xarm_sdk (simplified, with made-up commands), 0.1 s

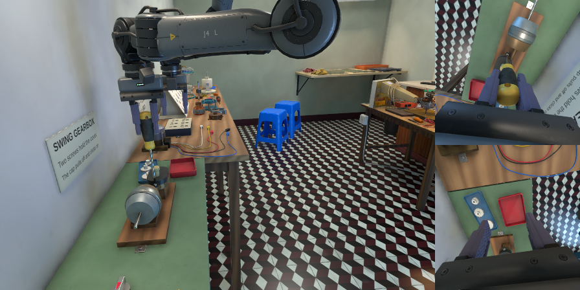R 270 -204 207, 1 0 -100, -100 -9 -1, 62. L 295 85 231, 1 -1 -100, 97 24 0, 31. Base. Camera 120 704 409, 1 -94 -35, -100 1 -4
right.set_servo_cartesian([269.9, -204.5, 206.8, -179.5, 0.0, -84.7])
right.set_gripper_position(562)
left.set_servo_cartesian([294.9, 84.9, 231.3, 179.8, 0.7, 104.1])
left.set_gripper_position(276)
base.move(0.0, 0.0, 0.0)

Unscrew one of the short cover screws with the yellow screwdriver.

right.set_servo_cartesian([269.6, -204.2, 206.8, -179.5, 0.0, -84.7])
left.set_servo_cartesian([295.2, 84.9, 231.3, 179.8, 0.7, 78.3])
left.set_gripper_position(3)
base.move(0.1, 0.0, 0.0)
